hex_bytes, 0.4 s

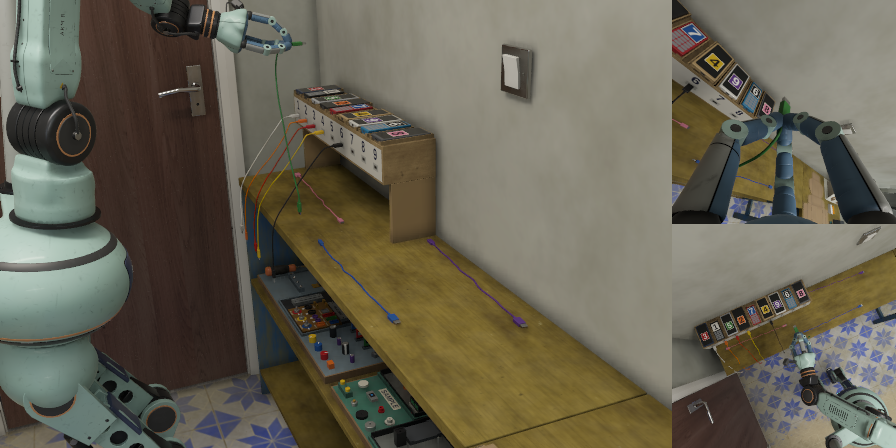R -125 248 1702, 94 31 14, 27 -45 -85, 0, tips 0 -9 146, 5 2 146, -7 4 147. Base. Camera 1460, -2 37 93, 100 5 0

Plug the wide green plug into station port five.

800800800800800800FFF8008008008008008008008008007E2826800
